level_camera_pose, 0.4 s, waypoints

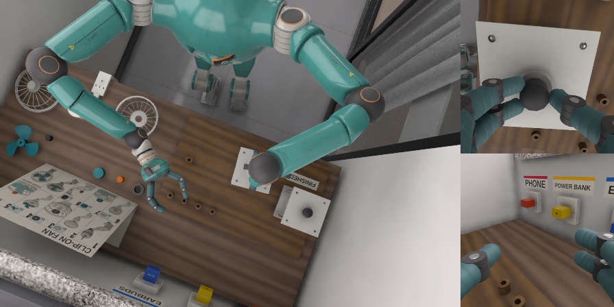R -182 911 -85, 50 7 -86, -86 -1 -51, 69, tips 0 -44 145, 12 43 147, -12 43 146. L 79 864 10, 1 100 -1, -23 -1 -97, 21, tips 0 19 146, 12 -20 147, -12 -20 146. Base. Camera 1086, 0 100 7, 100 0 0
R454728229550507414414499449069t500500500i500500500m500500500 L520716253501600499477499403021t500500500i500500500m500500500 B500500500

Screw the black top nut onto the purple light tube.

R454728229550507414414499449070t500501500i500501500m500501500 L519716253501600499410501457007t500496499i500504499m500501500
